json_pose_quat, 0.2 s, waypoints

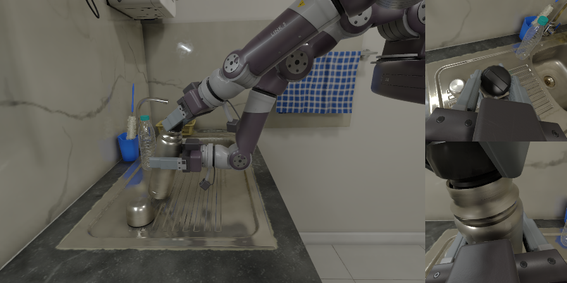R 698 -145 140, 100 2 5, 1 -99 16, 70. L 638 -129 234, 72 -40 -56, -49 -87 0, 48. Camera 521 457 364, 4 -95 -30, -100 -3 -3
{"right": {"position": [0.698, -0.145, 0.140], "rotation": [0.051, 0.688, 0.063, 0.721], "gripper": 0.070}, "left": {"position": [0.638, -0.129, 0.234], "rotation": [0.117, 0.855, -0.225, 0.453], "gripper": 0.048}}

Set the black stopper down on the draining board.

{"right": {"position": [0.698, -0.145, 0.141], "rotation": [0.052, 0.688, 0.064, 0.721], "gripper": 0.060}, "left": {"position": [0.638, -0.129, 0.236], "rotation": [0.116, 0.853, -0.225, 0.456], "gripper": 0.038}}
